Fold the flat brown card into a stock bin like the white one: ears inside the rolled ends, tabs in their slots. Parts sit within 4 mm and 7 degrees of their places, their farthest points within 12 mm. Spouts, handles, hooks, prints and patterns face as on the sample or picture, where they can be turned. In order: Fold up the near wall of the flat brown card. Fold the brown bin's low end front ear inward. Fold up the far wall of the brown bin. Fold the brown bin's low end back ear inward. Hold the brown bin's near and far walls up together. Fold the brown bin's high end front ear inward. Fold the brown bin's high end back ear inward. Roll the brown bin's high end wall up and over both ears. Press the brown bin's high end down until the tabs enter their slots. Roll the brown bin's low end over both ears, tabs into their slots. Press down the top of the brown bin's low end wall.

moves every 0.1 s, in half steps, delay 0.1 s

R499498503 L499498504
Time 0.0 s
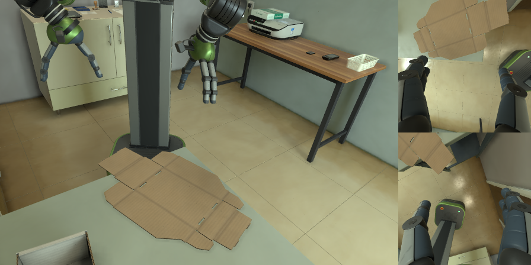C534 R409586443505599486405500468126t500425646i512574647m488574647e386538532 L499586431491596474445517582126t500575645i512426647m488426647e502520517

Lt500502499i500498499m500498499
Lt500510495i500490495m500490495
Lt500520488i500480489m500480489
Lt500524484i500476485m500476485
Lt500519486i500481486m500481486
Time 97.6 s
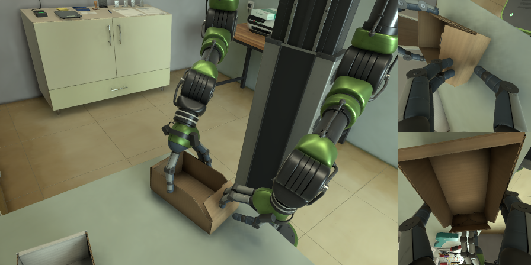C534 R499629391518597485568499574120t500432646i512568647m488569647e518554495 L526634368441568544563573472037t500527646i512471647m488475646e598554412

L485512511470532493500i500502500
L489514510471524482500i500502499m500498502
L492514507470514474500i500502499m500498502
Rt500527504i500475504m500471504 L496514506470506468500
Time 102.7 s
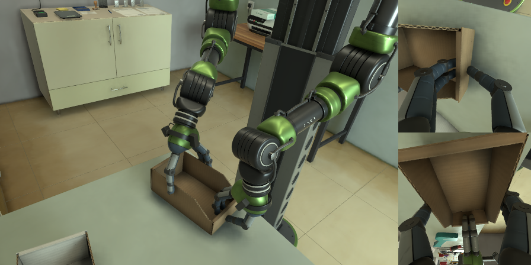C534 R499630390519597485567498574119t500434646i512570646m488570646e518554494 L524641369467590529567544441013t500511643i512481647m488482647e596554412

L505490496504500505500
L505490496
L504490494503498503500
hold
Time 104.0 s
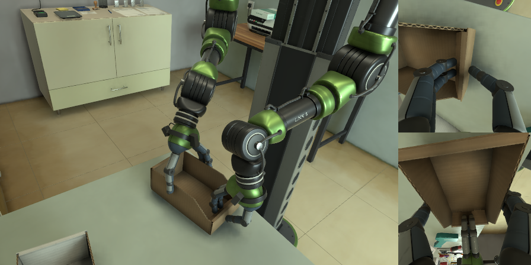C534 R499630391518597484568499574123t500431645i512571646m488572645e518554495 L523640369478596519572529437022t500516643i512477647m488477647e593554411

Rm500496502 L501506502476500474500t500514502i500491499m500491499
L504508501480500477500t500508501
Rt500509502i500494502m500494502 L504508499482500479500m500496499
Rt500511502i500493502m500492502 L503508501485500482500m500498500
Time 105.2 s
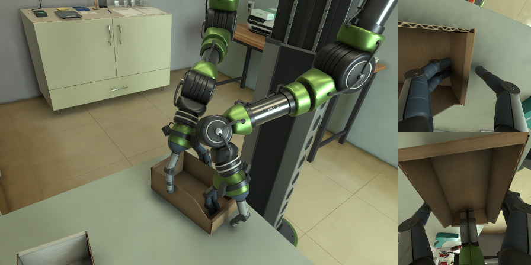C534 R499630391518597484568499574122t500432645i512571646m488571646e518554495 L523642370500600500575500434043t500527646i512467647m488467647e585553409

Rt500509502i500493502m500493502 Lt500494500
Rt500508502i500494502m500494502 Lt500495500
Rt500507502i500495502 Lt500495500
Rt500505502m500495502 Lt500494500
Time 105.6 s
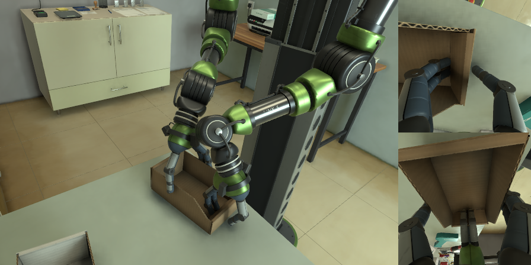C534 R499630391518597484568499574121t500432645i512571646m488571646e518554495 L523642370500600500575500434037t500521646i512467647m488466647e584553409

Ri500496501
Rm500496501 Lt500495500
Rt500508502i500494502m500494502 Lt500494500
Rt500509502i500493502m500493502
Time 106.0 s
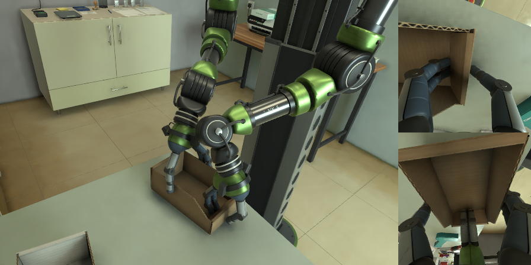C534 R499630391518597484568499574122t500432646i512571646m488571646e518554495 L523642370500600500575500434031t500515646i512467647m488466647e584553409

Lt500494500
Lt500491496i500508499m500508499
Rt500507502i500494502m500494502 Lt500483490i500517496m500516497
Lt500476485i500523494m500522495
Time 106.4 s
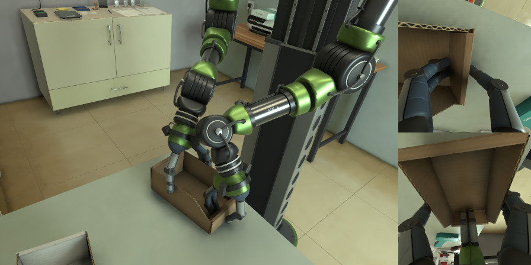C534 R499630391518597484568499574121t500433646i512571646m488571646e518554495 L523642369500600500575500434025t500510646i512468647m488469646e585553409

Rt500506502i500495502 Li500518495m500517496
Rm500495502 Lt500477487i500518495m500517495
hold
Rt500507502i500494502m500494502 Lt500478488m500514496
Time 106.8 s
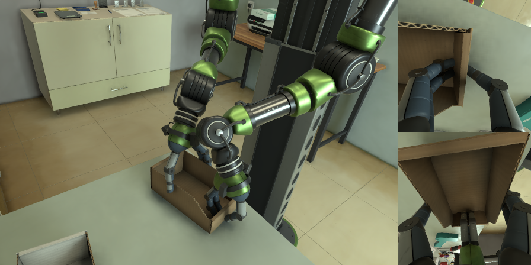C534 R499630391518597484567499574122t500432646i512571646m488572646e518554495 L524643369500600500575500434013t500507643i512476645m488477645e585553409

Rt500508502i500493502m500493502 Li500513496
Rt500509502 Lt500481489i500510497m500509497
Rm500493502 Lt500479489i500510497m500509497
Rt500508502
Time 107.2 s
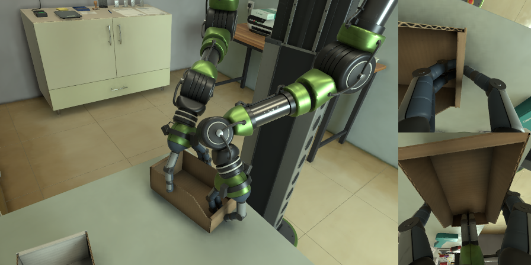C534 R498630392518597484567499574121t500433646i512571646m488572646e518554495 L524643369501600500575500434004t500503643i512482644m488482644e585553409

Rt500507502 Li500511497
Rt500506502i500494502m500494502 Lm500510497
Rt500505502 Li500512496
Ri500495502m500495502
Rt500506502
Rt500508502i500494502m500494502
Rt500510502i500492502m500492502
Ri500491502
hold
Rt500508502i500493502m500493502
Rt500506502i500494502m500495502 Lm500511496
Rt500504502i500496502m500496502 L496494501504500507500t500485492i500508497m500507498
Rt500503501i500497501m500497501 L497494499514500516500t500488494i500506498m500504499
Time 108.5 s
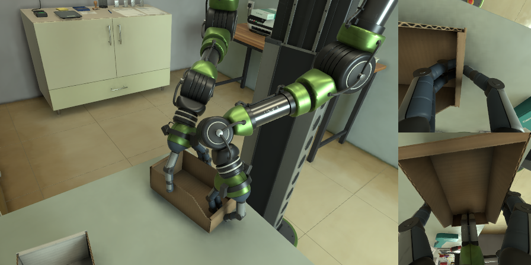C534 R498630392518597484568499574122t500432646i512571646m488572646e518554495 L524643369500600501575500434004t500503643i512482645m488482645e585553410

L499492498522500526500t500490495i500504498m500503499
Rt500507502i500494502m500494502 L501492497528500533500t500491496i500502499m500502499
Rt500508502i500493502 L503492497529500535500t500492497i500502499m500501499
Ri500494502 L503492497529500535500t500493497i500501499m500500499
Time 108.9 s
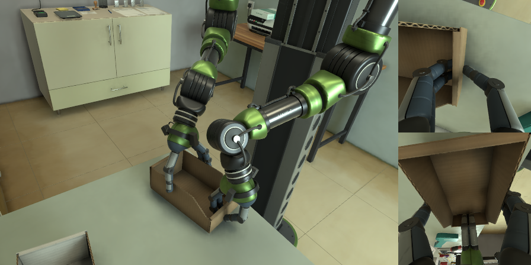C534 R498630392518597484568499574122t500432646i512571646m488572646e518554495 L524642369484598514574521436006t500503644i512481645m488481645e591554411

Rt500507502m500495502 L501492497525500530500t500493497
Rt500506502i500495502 L500492500
Li500501500
Rt500505502 Lm500501500
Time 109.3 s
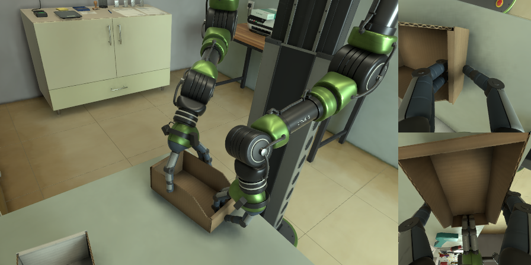C534 R499629391518597484568499574122t500432646i512571646m488572646e518554495 L525642368473593524570537439007t500504645i512480645m488479645e595554412

Rt500506502i500494502
Rt500507502i500493502m500494502 Lt500493497i500502499m500501500
Rt500509502m500493502
Rt500512503i500490503m500490503 Lt500490495i500504498m500503499
Rt500522503i500482504m500483504 Lt500483490i500510497m500509497
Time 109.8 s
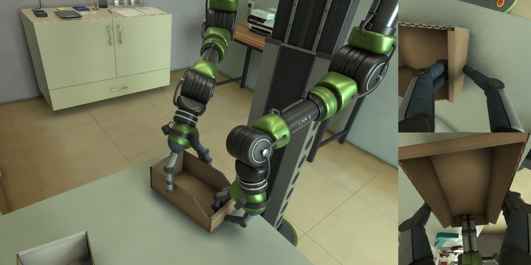C534 R499629391518597484568500574121t500433646i512571646m488572646e518554495 L525642368472593524570537439008t500504645i512480646m488479645e595554412

Rt500532503i500474505m500475505 Lt500478486i500514495m500514495
Ri500474505m500474505
Ri500473505 L497498503t500477486i500515494m500514495
Lt500478487
